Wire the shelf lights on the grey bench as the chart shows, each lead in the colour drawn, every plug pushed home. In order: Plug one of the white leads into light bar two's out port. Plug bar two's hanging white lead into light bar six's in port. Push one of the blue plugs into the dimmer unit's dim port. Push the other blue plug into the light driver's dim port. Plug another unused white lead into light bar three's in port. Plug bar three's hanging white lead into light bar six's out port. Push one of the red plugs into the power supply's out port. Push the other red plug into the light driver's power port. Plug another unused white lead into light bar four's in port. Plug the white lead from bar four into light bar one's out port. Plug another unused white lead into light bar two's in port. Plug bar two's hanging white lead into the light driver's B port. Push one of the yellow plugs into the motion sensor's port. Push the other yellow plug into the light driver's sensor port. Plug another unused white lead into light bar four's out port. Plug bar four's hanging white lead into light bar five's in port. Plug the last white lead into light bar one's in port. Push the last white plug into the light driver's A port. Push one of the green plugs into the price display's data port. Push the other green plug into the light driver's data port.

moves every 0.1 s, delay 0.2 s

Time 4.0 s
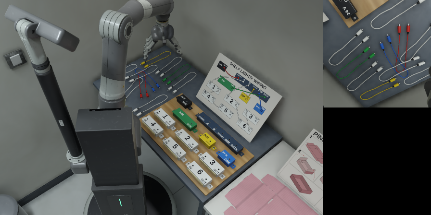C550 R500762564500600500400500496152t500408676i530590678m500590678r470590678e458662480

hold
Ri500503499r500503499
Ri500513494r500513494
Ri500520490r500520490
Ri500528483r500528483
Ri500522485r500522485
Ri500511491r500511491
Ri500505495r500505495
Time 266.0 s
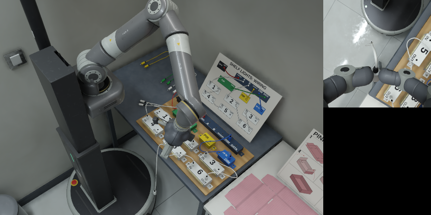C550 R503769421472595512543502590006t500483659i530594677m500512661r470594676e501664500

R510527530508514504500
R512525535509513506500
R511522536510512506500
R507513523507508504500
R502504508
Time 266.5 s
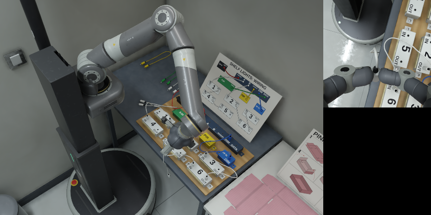C550 R509784438471590533567495574006t500483659i530594677m500512661r470594676e506671496

Rt500515490m500476484
Rt500512492i500498501m500481488r500498501
Rt500509494i500496501m500487492r500496502
R503503507502502502500t500508495i500498500m500488493r500498501
R508510526506506506500i500501500r500501500
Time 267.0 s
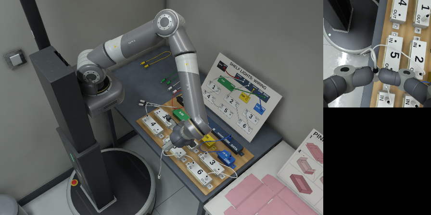C550 R510786442471588538570493571006t500483659i530593677m500512661r470593677e506672495

R513516541510509509500t500509494i500503499m500487492r500502499
R516517547511509510500t500510493m500484490r500502499
R515518545511509511500t500512492i500501499m500482488
R513523540510508510500t500514491m500479486
R511525534509506508500t500515490m500477484
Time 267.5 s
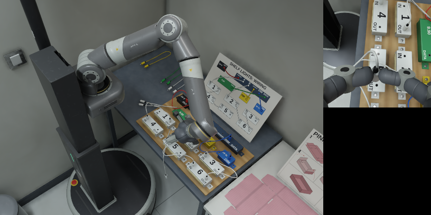C550 R516793461465576554580495560006t500483659i530594677m500512661r470594677e510678492

R509523529507505507500t500516489m500475483
R508519525506505506500
R507513524506505506500
R507511522505504505500m500476484
R505515516503503503500t500514491m500478486
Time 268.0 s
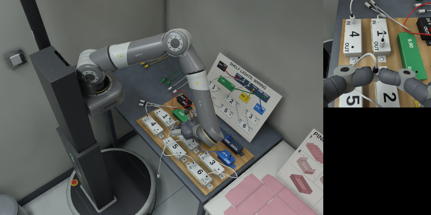C550 R521805478460562568586500551006t500483659i530594676m500512661r470594677e515690488

R503518510502502502500t500511493i500497501m500483490r500498501
R501515504t500508495m500488493
R500510500i500499501r500499500
Ri500501500r500501500
R499501500500500500500
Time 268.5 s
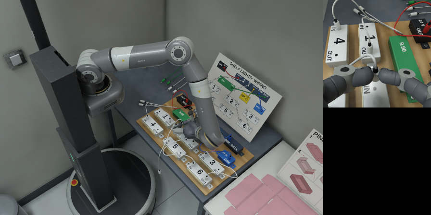C550 R524812485459556572588502548006t500483659i530592677m500512661r470593677e517697486

Ri500501499r500501499
R500500500
hold
hold
hold
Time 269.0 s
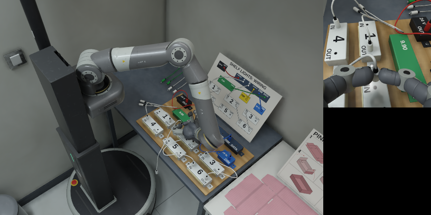C550 R523813485459556572588502548006t500483659i530593676m500512661r470593676e517697486

hold
hold
hold
hold
R501512498501500501500
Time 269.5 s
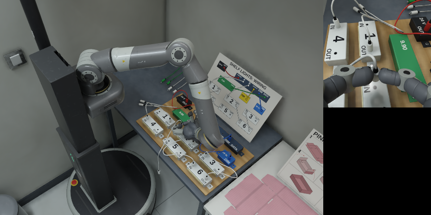C550 R524813485459556572588502548006t500483659i530594676m500512661r470594676e517697486

R502524497503501502500
R502521497t500509494i500501500m500486492r500501500
R501511499t500508495m500488493
R500505501t500510494m500485491
R499505501t500508495m500488493
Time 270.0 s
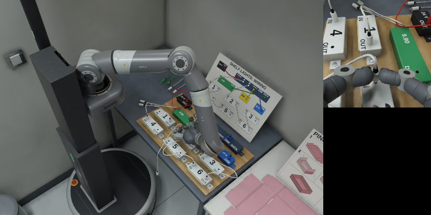C550 R524821483459553574588503547006t500483659i530595676m500512661r470594676e518705482

R500505500
R500503500
Rt500509495m500486492
Rt500511493m500484490
R500501500t500512492m500482488
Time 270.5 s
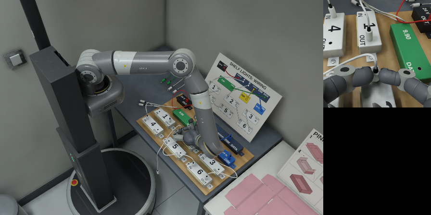C550 R524823484459554574588502547006t500483659i530595676m500512661r470595676e519707482

Rt500514491m500479486
Rt500515490m500477484
Rt500516489m500475483
hold
hold
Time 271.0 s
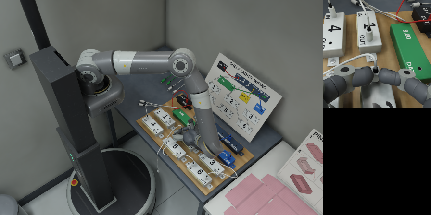C550 R524823484459554574588502547006t500483659i530595676m500512661r470595676e519707482

R500503501
R500504501
R500505501
R500505501
R500506501
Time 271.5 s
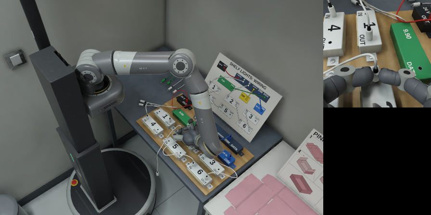C550 R524823484459554574588502547006t500483658i530595676m500512661r470595676e519708482

R500507501
R500508501
R500507501
hold
hold
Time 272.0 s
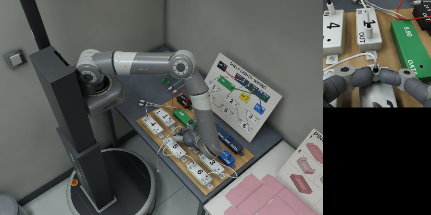C550 R524825484459554574588502547006t500483658i530595676m500512661r470595676e519709481

hold
hold
hold
hold
hold
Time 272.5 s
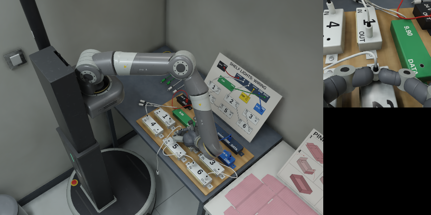C550 R524825484459554574588502547006t500483658i530595676m500512661r470595676e519709481

R500502501
R500500501t500513492m500480488
Rt500504498m500493497
Rt500499500m500501500
Rt500498500m500502500
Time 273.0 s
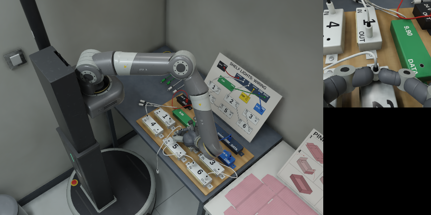C550 R524825484459554574588502547006t500483659i530595676m500512661r470595676e519709482

Rt500496500m500504500
Rt500495500m500505500
Rt500493500i500514493m500507500r500514493
Rt500497499i500520489m500505499r500517491
Rt500500499i500520488r500517490
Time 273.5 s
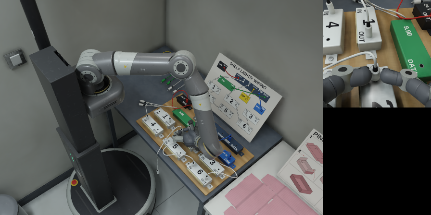C550 R524825484459554574588502547014t500479659i530595676m500516661r470595676e519709482

Ri500516489r500516489
Ri500511491r500513490
Ri500507494r500509492
Rr500505496
Ri500502498
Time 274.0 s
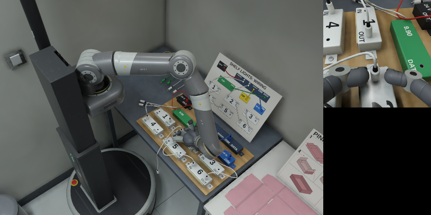C550 R524825484459554574588502547019t500477657i530622660m500520660r470621660e519709482

hold
R500498499t500499500m500502500
R501490497
R503481495
R504470494r500500499
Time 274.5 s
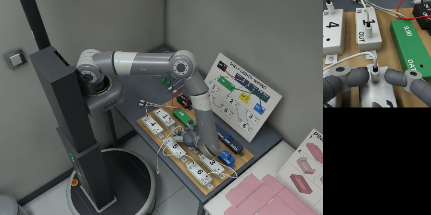C550 R524825483459554574588502547020t500477657i530624657m500521660r470624657e519708481

R504461493
R504455492r500502498
R504453491r500503497
R504452491r500503497
R505451492r500505496e488470498
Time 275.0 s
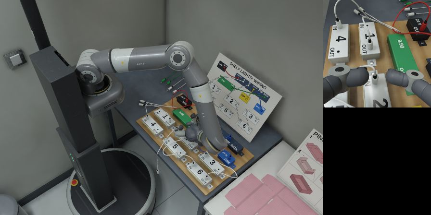C550 R526805480460554574588502547022t500477657i530624657m500522660r470621660e514691481

R505451492r500503497
R504453492
R504456492r500504496
R504460493
R503469495r500505496
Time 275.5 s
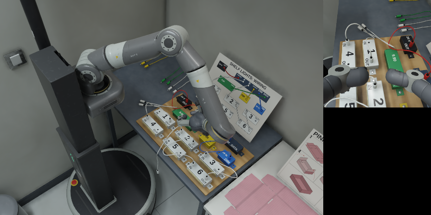C550 R529778475460555573588502547022t500477657i530624657m500522660r470620661e506674479

R502478496r500505496
R502488498
Rr500501499
Rr500501499
hold
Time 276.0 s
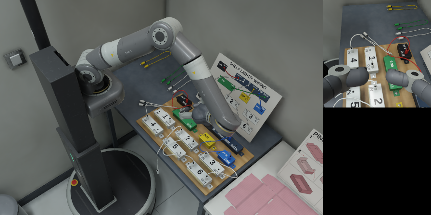C550 R530765473459554574588502547022t500477657i530624657m500522660r470624658e502668477

hold
R499504500e500504501
R500510500e500510501
R500515500e500516500
R500520500e500520500
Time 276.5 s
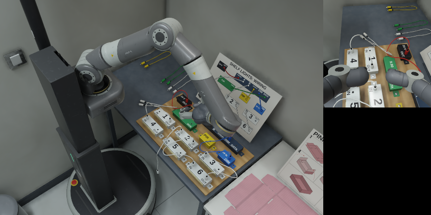C550 R530766473459554574588502547022t500477657i530624657m500522660r470623658e502670477

R500525500e502523500
R500524500e502522500
R500521500e501520500
R499519500e500519501
R499518500e499518501
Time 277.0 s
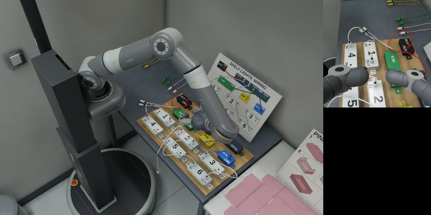C550 R530779473459554574588502547022t500477657i530624657m500522660r470623658e503682477

R500518501e499519500
R500521500e500521500
R500521500e500521500
R500520500e500520500
R500519500e500519500
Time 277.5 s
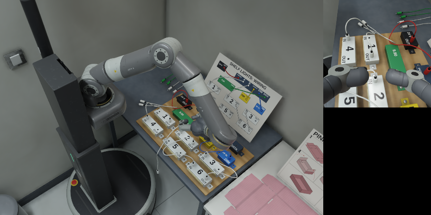C550 R530790473459554574588502547022t500477657i530624657m500522660r470623658e503694477

R500518500e500518500
R500518500e500518500
R500518500e499518500
R500515500e498517500
R500509500e497511501
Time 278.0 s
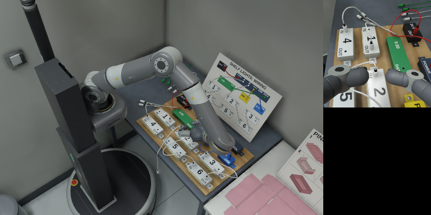C550 R530800473459554574588502547022t500477657i530624657m500522660r470623658e503704477

Re498504501
hold
hold
hold
hold
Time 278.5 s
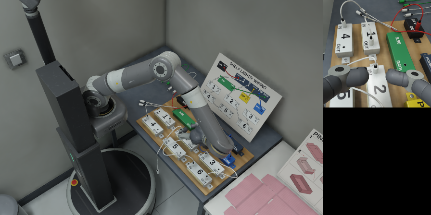C550 R530804473459554574588502547022t500477657i530624657m500522660r470623658e502707477

R496502497501498497500t500495500m500504500
R493505494503496493500
R490507491504495490500
R487508487504494487500
R485509486505493485500
R484510485505492485500
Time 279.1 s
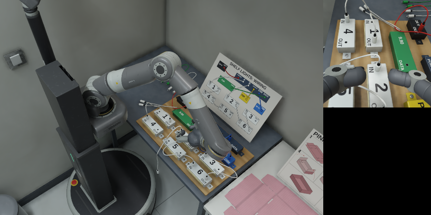C550 R527806469461555574585489552030t500472657i530624657m500525660r470623658e502707477

R484511485505492485500
R484510485505492485500
R484510485504491484500
R484510485504491484500
R484510485504491485500
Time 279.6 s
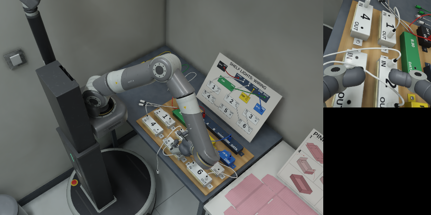C550 R518812461467558574568460561030t500472657i530624657m500526660r470623658e502708475

R484510485504492485500
R484510485504492484500
R484510485503491484500
R484510485503491485500
R484510485503491485500
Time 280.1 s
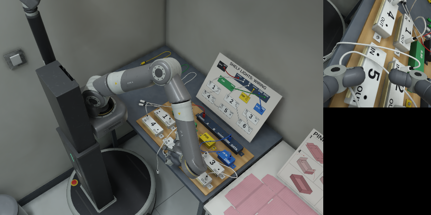C550 R509818453474561574541438566030t500472657i530624657m500526660r470623658e502709470

R484510485503491485500
R484510485503491484500
R485511486502491484500
R485511488501492484500
R485512490501493484500
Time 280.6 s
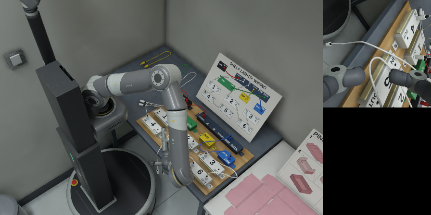C550 R500823444480564574508426566030t500472657i530624657m500526660r470623658e501712464

R485513491500493484500
R485515493499494483500
R486516496498495482500
R487516499498495482500
R488517500497496483500
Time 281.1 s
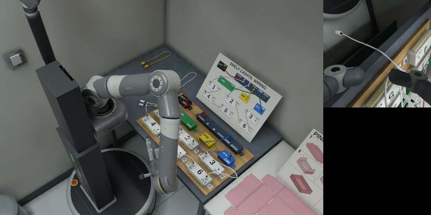C550 R492831440492568573475428565030t500472657i530624657m500526660r470623658e500714458

R488518501496497483500
R488518502496498482500
R488518503496498482500
R488518502496497483500
R488518502495497483500
